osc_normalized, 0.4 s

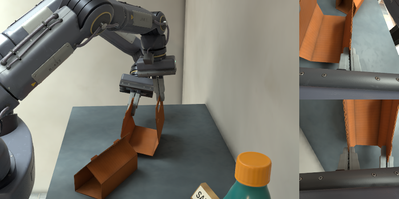R 563 72 143, 12 -5 -99, -91 39 -13, 1. L 486 137 78, -39 -67 -63, -91 39 15, 2. Base. Camera 209 -1032 581, 26 90 -36, 96 -28 0

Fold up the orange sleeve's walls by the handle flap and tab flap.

[0.014, -0.102, -0.061, 0.021, 0.021, -0.355, 1.00, 0.074, 0.017, -0.060, -0.135, -0.241, -0.348, 0.23, 0.000, 0.000, 0.000]
